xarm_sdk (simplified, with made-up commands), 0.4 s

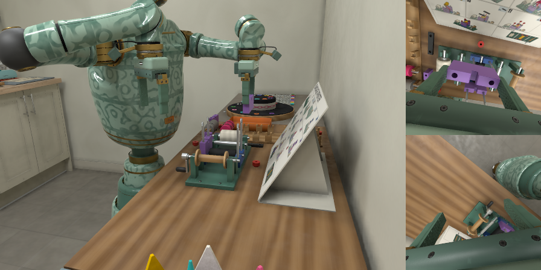R 362 -330 260, 0 0 -100, -90 43 0, 110. L 484 1 232, 0 1 -100, 23 -97 -1, 89. Base. Camera 883 -932 424, -50 81 -30, 85 52 -3
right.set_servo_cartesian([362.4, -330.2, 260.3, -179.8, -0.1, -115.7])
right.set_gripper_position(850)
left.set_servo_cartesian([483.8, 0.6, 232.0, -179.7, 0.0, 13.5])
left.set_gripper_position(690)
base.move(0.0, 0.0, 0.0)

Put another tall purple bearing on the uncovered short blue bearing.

right.set_servo_cartesian([362.7, -330.4, 260.1, -179.9, 0.0, -115.7])
left.set_servo_cartesian([472.1, -40.9, 218.6, -180.1, 0.1, 14.9])
left.set_gripper_position(629)
base.move(0.1, -0.1, 0.0)
